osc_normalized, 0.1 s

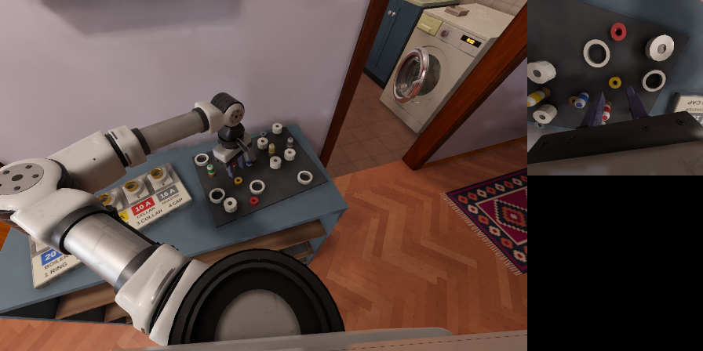R 672 57 885, -1 0 -100, -75 66 1, 38. Base. Camera 243 -5 1419, 60 -4 -80, -6 -100 0

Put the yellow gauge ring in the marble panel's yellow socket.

[-0.001, -0.001, -0.070, 0.000, 0.000, 0.000, 0.30, 0.000, 0.000, 0.000]
